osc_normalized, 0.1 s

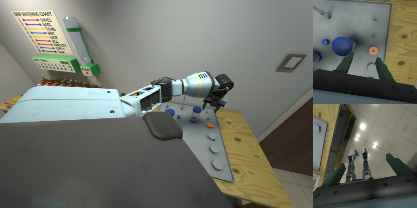R 325 -168 348, 0 0 -100, 0 -100 0, 110. L 630 394 156, 12 12 -98, 67 -74 -1, 59. Base. Head 66 39. Camera 114 78 608, 32 71 -63, 91 -41 0

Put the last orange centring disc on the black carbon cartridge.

[0.000, 0.000, 0.000, 0.000, 0.000, 0.000, -1.00, 0.059, -0.057, -0.106, 0.003, 0.001, -0.048, -0.08, 0.000, 0.000, 0.000, 0.000, 0.000]
